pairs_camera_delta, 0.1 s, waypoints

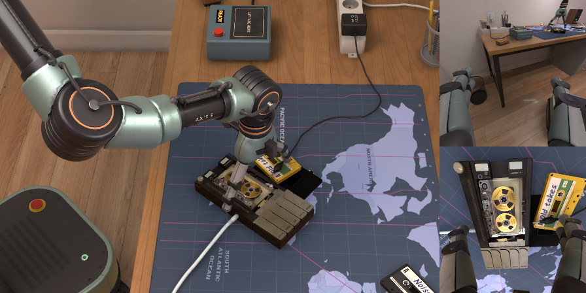R 68 64 1400, 4 66 75, 67 -57 48, 126, tips 0 -83 141, 12 82 142, -12 82 142. L -429 -528 1913, 85 50 -12, -49 69 -53, 126, tips 0 75 145, 12 -74 147, -12 -74 147. Camera 1137, -4 -66 -75

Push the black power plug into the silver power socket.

R: position x=-1 y=+6 z=+8 rotation rx=+0.0 ry=+0.4 rz=+0.3 grip=-1 thumb thumb_x=+0 thumb_y=+0 thumb_z=+0 index index_x=+0 index_y=+0 index_z=+1 middle middle_x=+0 middle_y=-1 middle_z=+0 | L: position x=+0 y=+0 z=+0 rotation rx=+0.0 ry=+0.0 rz=+0.0
